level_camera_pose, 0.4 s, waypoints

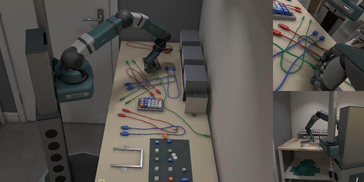R 97 1162 1735, 12 98 -16, -92 4 -40, 0, tips 18 34 106, 20 54 108, 6 44 69. Base. Camera 1184, 0 60 80, 100 0 0
R524790684512598484408504460000t500500500i500500500m500500500 B500500500

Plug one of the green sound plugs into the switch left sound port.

R526780683530590469405531498000t500504498i500494497m500500495
